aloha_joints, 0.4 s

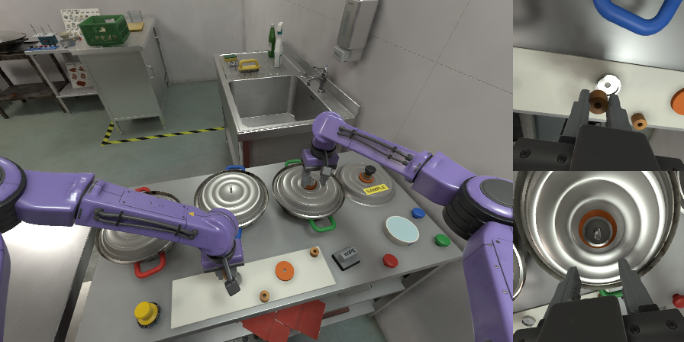R joints 93 34 82 71 -54 -103 65, 615 -207 158, 1 0 -100, 6 -100 0, 51. L joints 111 26 54 121 -67 -68 115, 371 67 76, 0 -1 -100, 16 -99 1, 25. Torso joints 762. Base. Camera 132 -3 682, 72 -3 -70, -4 -100 0
[1.940, 0.457, 0.940, 2.111, -1.174, -1.180, 2.007, 0.26, 1.631, 0.588, 1.439, 1.232, -0.937, -1.795, 1.139, 0.54, 0.762, 0.000, 0.000, 0.000]

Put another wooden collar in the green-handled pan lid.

[2.045, 0.788, 0.887, 2.067, -1.044, -1.332, 1.660, 0.00, 1.615, 0.878, 1.384, 1.823, -1.068, -1.697, 1.400, 0.47, 0.763, 0.000, 0.000, 0.000]
